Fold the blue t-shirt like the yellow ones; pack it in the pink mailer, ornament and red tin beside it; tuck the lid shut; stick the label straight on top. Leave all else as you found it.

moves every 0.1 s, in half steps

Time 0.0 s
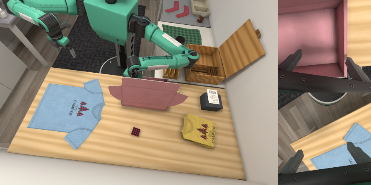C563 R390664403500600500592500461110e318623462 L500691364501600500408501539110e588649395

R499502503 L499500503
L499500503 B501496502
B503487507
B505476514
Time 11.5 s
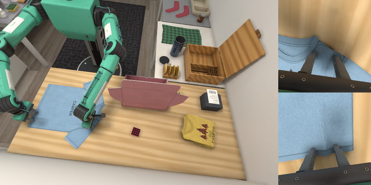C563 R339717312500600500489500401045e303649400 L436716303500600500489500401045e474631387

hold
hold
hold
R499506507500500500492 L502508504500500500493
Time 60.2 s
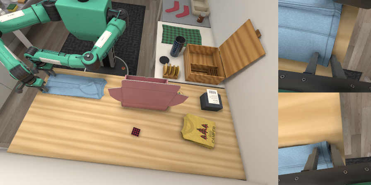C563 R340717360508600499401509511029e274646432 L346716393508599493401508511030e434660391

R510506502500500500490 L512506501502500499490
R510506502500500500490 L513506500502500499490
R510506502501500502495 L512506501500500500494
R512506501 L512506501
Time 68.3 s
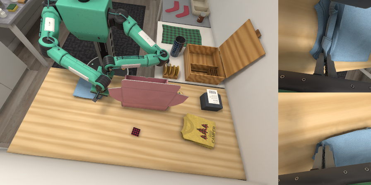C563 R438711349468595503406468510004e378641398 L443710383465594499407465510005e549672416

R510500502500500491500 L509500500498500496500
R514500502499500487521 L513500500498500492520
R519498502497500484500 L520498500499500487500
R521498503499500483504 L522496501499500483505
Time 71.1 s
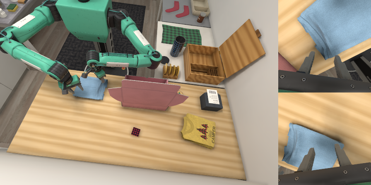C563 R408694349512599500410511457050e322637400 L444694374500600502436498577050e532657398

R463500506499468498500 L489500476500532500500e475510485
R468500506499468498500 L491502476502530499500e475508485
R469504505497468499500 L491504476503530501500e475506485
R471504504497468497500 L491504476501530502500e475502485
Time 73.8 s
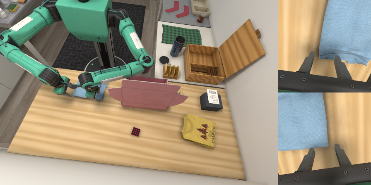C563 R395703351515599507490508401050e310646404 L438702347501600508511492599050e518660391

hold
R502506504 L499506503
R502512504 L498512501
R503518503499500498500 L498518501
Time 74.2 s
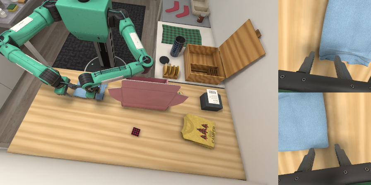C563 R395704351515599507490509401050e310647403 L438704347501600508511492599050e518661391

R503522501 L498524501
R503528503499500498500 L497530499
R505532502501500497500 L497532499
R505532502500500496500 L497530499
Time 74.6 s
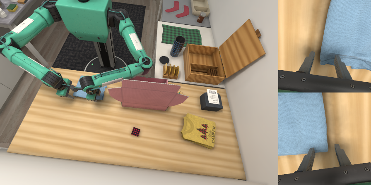C563 R396710351517598507491509401050e311650403 L438710346501600508511492599050e518664391

R505526502 L497528499
R503520503 L498520501
R502514504 L499514503
hold
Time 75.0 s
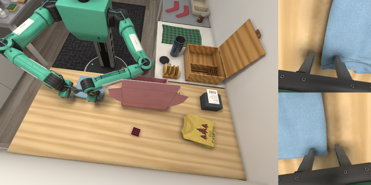C563 R397714351518598507491509401050e311653403 L437714346501600508511491599050e517666391

hold
R501502502
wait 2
R499504503 L499504503
R499506503 L499508503
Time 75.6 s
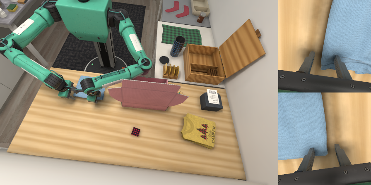C563 R397714351518598507491509401050e311653403 L437714346501600508511492599050e517666391

R502508504 L499510503
R502508504 L499510503
L500510504
R499504503 L500508504
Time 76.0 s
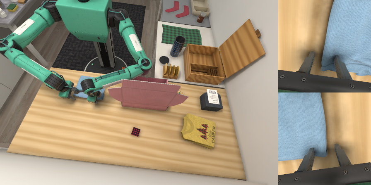C563 R397715351518598507491509401050e311654403 L437716346501600508511492599050e517667391

R499506503
R501508502 L499508503
hold
R501508502500500500494 L502510504500500500495
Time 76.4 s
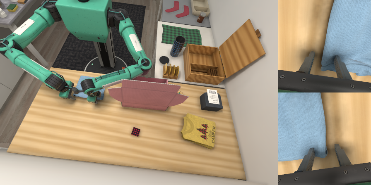C563 R397716351518598507491509401050e311654403 L437716346501600509511491599050e517667391

R501506506 L501508506
R500506509499500498488 L502508508499500498492
R500506509 L502508508
R500506509498500501492 L500508509498500501492
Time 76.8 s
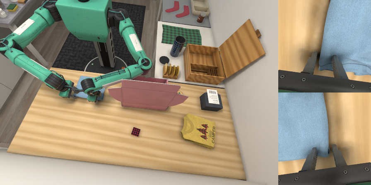C563 R397716352519598507491509401037e310654404 L437716347501600509511491599038e517667392

R501506511 L501508513
R501508511500500500490 L502508510499500498490
R501508511500500500490 L501508511499500498490
R501508511500500500493 L501508511500500500493
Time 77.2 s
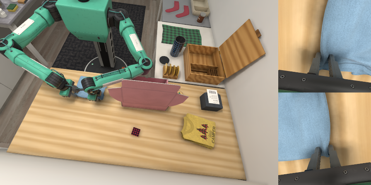C563 R397716354518598507490509401020e310654404 L438715349501600508511492599020e518667392

R501508513 L501508513500500500500
R501508511500500500492 L501508511499500498492
R500508515500500500493 L501508513499500498493
R501508517 L502508514
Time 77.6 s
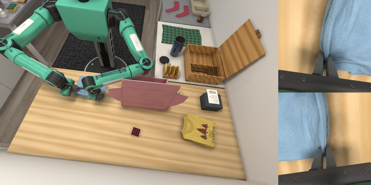C563 R398715355519598506490508401008e309654404 L438715350501600508511492599009e519667393

L502508514
hold
hold
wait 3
R498504505 L500504504
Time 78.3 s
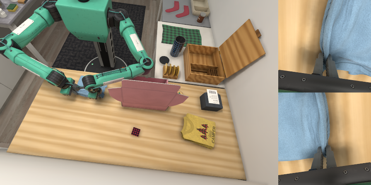C563 R398715356519598506490508401008e309654404 L438715352501600508511492599008e520667393

R498500505 L500500504
R498494505 L501494502
R498486505 L501486502
R497480503498500501500 L500480504
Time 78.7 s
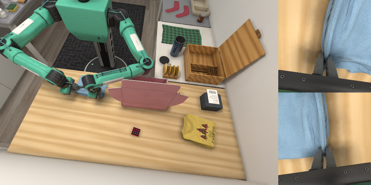C563 R398713357518598507491509401008e308653405 L438713352501600508511492599008e520667393

R499476503 L500476504498500501500
R500474504496500502500 L500476504
R499476507496500502500 L501476506496500500500
R500476509496500500500 L499474507494500501500
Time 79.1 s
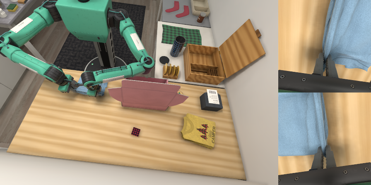C563 R398708357518598504490506401007e308650405 L438708352501600506511494599008e521665393

R500476509494502501500 L499474507494500501500
R500478509494502501500 L500480509494500501500
R501484506494500501500 L500484509494500501500
R501488506494500501500 L501488506496500500500
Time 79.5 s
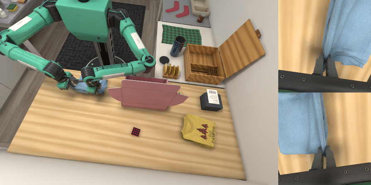C563 R398703359517598499490501401007e306648405 L438703353500600501511499599008e522663393

R500492504 L500492504496500500500
L499496503
hold
L499500503
hold
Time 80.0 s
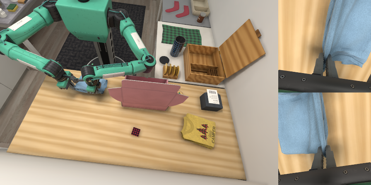C563 R398703359517599498489500401007e306647406 L438702353500600500511500599008e522662393

R500500504
hold
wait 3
R499500503
R500496504498502501500 L501496506
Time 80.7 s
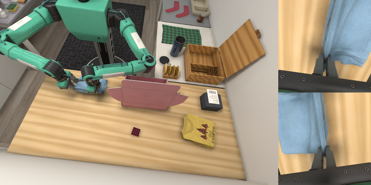C563 R398702359517599498489500401007e306647406 L438702354500600500511500599008e522662393

R500490509496502500500 L501488511497500499500
R500482515494500501500 L500480513494500501500
R499476518494500501500 L501476517494500501500
R500470520492502502500 L502470519492500502500
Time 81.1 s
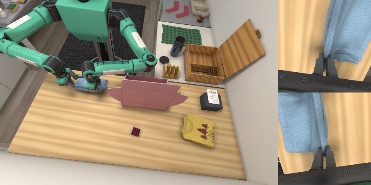C563 R398698361517598494488496401007e304644406 L439698356500600496511504599008e524661394

R501464522492502502500 L501464522492500502500
R502460523491502500500 L500462524491500500500
R501462522489502501500 L501462522489500501500e499484498
R500462520490502502500 L500460520489500501500e499484498
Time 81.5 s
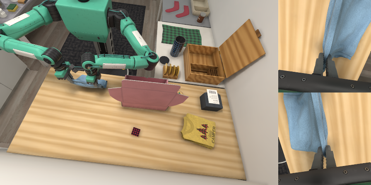C563 R398689366516598486487488402007e303639408 L439689360499599488511512599008e526657395

R500462520492502502500 L502460519490500502500e502484499
R502460519491502500500e499486503 L502460519492500502500
R503460521489500501500e501482502 L500460520491500500500
R502458519489500501500e501480502 L500458520489500501500
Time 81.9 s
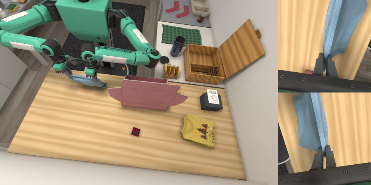C563 R399681369515597479486481403007e302633409 L439680364498598481511519598008e528651396

R502462519490502502500 L502462519489500501500e502480499
R502458514490502502500 L504458514489500501500e503464503
R503458512490502502500 L502458510489500501500e501466502
R503458507489502501500 L501456506492500502500
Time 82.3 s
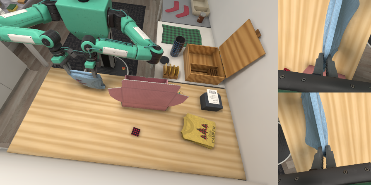C563 R399672372513595471485473405007e302627411 L440671366497596473511527596008e530643397

R503456503489502501500 L502456504492500502500
R506456499491502500500 L504456500489500501500
R508456498491502500500 L508456498489500501500
R511458499490502502500 L510456498489500501500
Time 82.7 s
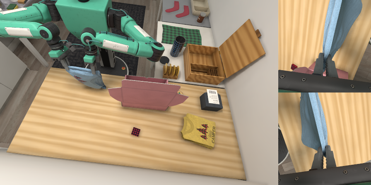C563 R401662371513593464484467407007e303621411 L442662366496594466510534593008e531639398

R513458499490502502500 L511458499489500501500
R513462499491502500500 L511462499492500502500e506476508
R509470500493500499500 L510468498494500501500e508466512
R506478499494500501500 L506476499494500501500
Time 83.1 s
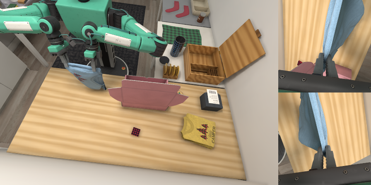C563 R403654370512590459483461409007e306616412 L444654365496592460510540591008e534632401

R504484500 L503484503
R503492501 L501492502
hold
L499500503
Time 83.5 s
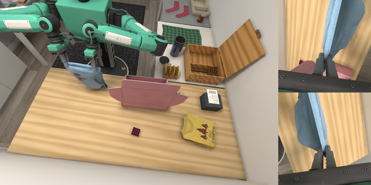C563 R404653370511590458483460410007e307615412 L445652365495591460510541591008e534631402

hold
R500500504
hold
B500503500
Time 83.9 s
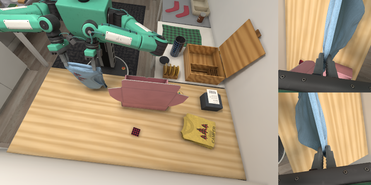C563 R404653370511590458483460410007e307615412 L445652365495591460510541591008e534631402

B500512500
B500526500
B500540499
B500551499
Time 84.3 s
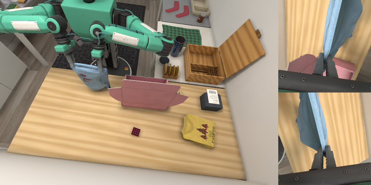C563 R416653369512590458483460410007e317615411 L457652363496591460510541591008e544631401

B500558499
B500560499
B500558499
B500553500
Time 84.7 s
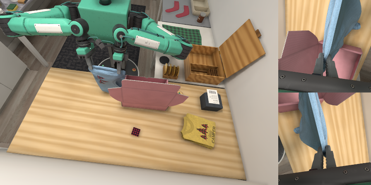C563 R442653366511590458483460410007e342615408 L483652360495591460510541591008e569631397

B500544500
B500531500
B500517500
hold
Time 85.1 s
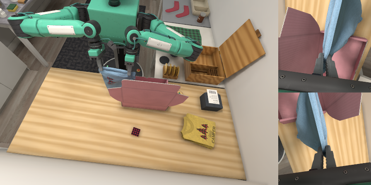C563 R454653364511590458483460410007e356615407 L494652359495591460510541591008e583631395

hold
hold
hold
hold
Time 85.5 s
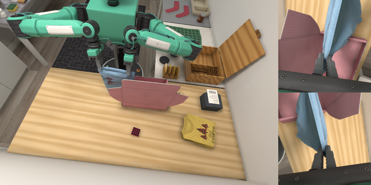C563 R453653364511590458483460410007e356615406 L494652359495591460510541591008e583631396

hold
hold
hold
R505502502 L507502501
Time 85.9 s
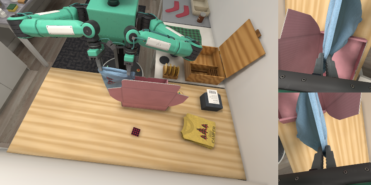C563 R453653364511590458483460410007e357615406 L494652359495591460510541591008e584631396

R513502500 L515500500
R525500497498500501500 L526500499
R533498496 L531500496497500499500
R540500495497500499500 L540500495
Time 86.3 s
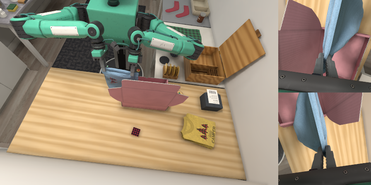C563 R459652363511590457483459410007e361614404 L500653358495591459511541590007e588632399

R545500492 L543498493496500500500
R548500489497502499500 L546498490
R547500487496502500500 L547498487496500500500
R544500486496500500500 L546498485
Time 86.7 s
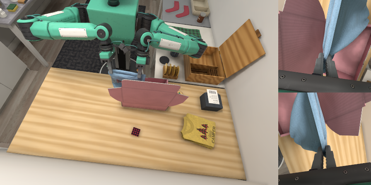C563 R469653360511589455482457411007e371613401 L510652355495590456511544589007e595635405

R544498486496500500500 L544498486496498500500
R546498485496500500500 L544500486496498500500
R546500485496500500500 L543500484496500500500
R543500484496500500500 L543498484496500500500
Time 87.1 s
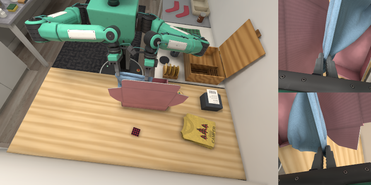C563 R480652356510588453482455413007e381613398 L520652351495589454510546588007e602638411

R543500483494502501500 L543498483496500500500e517508518
R543502483494502501500 L542502481494500501500
R542506481494500501500 L542504481494500501500
R535508481496500500500 L535506481494500501500
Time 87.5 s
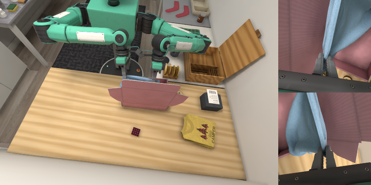C563 R489653351509586449482451415007e391612397 L530653346495587451510550586007e607639418

R528506485495500498500 L527506483
R521504488 L520504486496500500500
R512504492 L512502492
R506502499498500501500 L505500497
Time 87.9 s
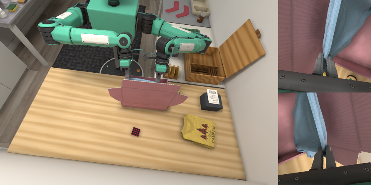C563 R493654348509585448482450416007e396613396 L534654343495586449510552585007e609641421

R501500502
hold
hold
hold
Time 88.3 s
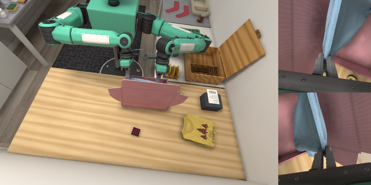C563 R493654348509584447482449416007e397613396 L534654343495586449510552585007e609641421

hold
hold
hold
hold
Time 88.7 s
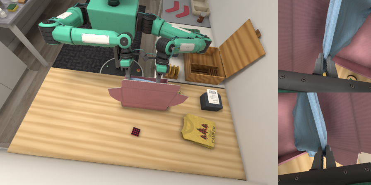C563 R493654348509584447482449416007e397613396 L534654343495586449510552585007e609641421

hold
hold
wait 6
R498492505 L498492505
R497482508502500499500 L500482509
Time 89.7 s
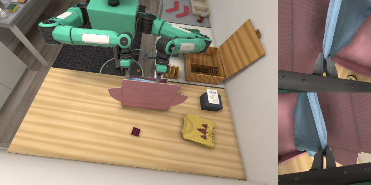C563 R493653348509584447482449416007e397613396 L534653343495586449510552585007e609641421

R497472512 L497470512502500499500
R496464515502500499500 L495462513504500500500
R495456518504500498500 L494454516504500500500
R493450519504500500500 L491448519504500498500
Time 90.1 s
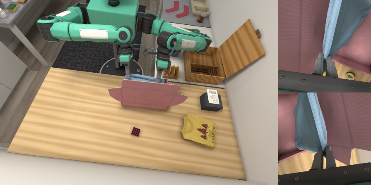C563 R493646350510585449482451415007e397609398 L534646345494587451510550586007e608638419

R490446520504500500500 L488446521504500498500
R485448520 L485448520504500500500
R479450521504500498500 L479450521
R472454522504498500500 L472452522502500499500e470474468
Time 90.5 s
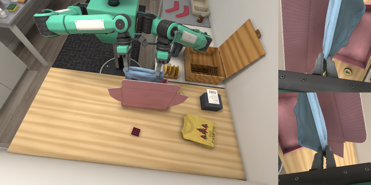C563 R490634354510587451482454413007e395604400 L531634349495588453510547588007e604633416

R464458523 L465458520504500498500e464470464
R459464521502500499500 L459462521e461470463
R456468518 L455466521e463468468
R454470519502500499500 L451470518503500501500e464460475
